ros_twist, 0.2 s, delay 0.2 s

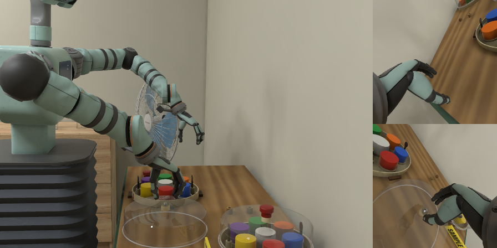R 392 -335 954, 0 1 -100, 95 30 0, 38, tips 13 15 104, 18 65 105, 4 65 105. L 504 193 978, 0 0 -100, -87 49 0, 60, tips 13 -3 105, 17 -76 106, 3 -76 105. Base. Camera 348 -1365 1330, 9 98 -18, 100 -9 2

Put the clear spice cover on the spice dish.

right_twist: {linear: {x: 0.001, y: -0.001, z: -0.003}, angular: {x: 0.00, y: 0.00, z: 0.00}}
right_gripper: {position: 0.035}
right_thumb: {thumb_x: 0.001, thumb_y: 0.016, thumb_z: 0.000}
right_index: {index_x: 0.000, index_y: -0.011, index_z: 0.000}
right_middle: {middle_x: 0.000, middle_y: -0.014, middle_z: 0.000}
left_twist: {linear: {x: 0.000, y: 0.000, z: 0.000}, angular: {x: 0.00, y: 0.00, z: 0.00}}
left_gripper: {position: 0.060}
left_thumb: {thumb_x: 0.000, thumb_y: 0.000, thumb_z: 0.000}
left_index: {index_x: 0.000, index_y: 0.000, index_z: 0.000}
left_middle: {middle_x: 0.000, middle_y: 0.000, middle_z: 0.000}
cmd_vel: {linear: {x: 0.000, y: 0.000}, angular: {z: 0.00}}
